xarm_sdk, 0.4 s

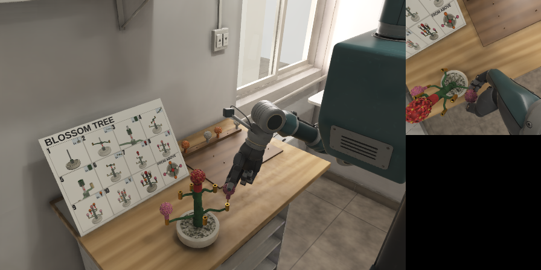R 321 94 150, -16 77 -61, 45 -49 -74, 30, tips 14 22 125, 24 66 126, 7 67 125, -10 40 63, -21 40 57. Camera -97 619 703, 61 -61 -50, -70 -71 1
arm.set_servo_cartesian([321.3, 94.0, 149.9, -129.4, -15.6, 24.4])
arm.set_gripper_position(267)
arm.move_thumb(14.2, 21.6, 124.9)
arm.move_index(23.8, 66.1, 126.0)
arm.move_middle(6.6, 67.3, 125.3)
arm.move_ring(-9.7, 40.2, 62.6)
arm.move_little(-21.4, 39.8, 56.5)

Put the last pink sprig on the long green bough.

arm.set_servo_cartesian([319.5, 95.3, 140.4, -129.5, -15.5, 24.4])
arm.set_gripper_position(138)
arm.move_thumb(15.6, 26.6, 124.6)
arm.move_index(23.1, 63.0, 125.2)
arm.move_middle(6.5, 65.9, 124.9)
arm.move_ring(-9.8, 40.3, 62.6)
arm.move_little(-21.2, 39.8, 56.4)
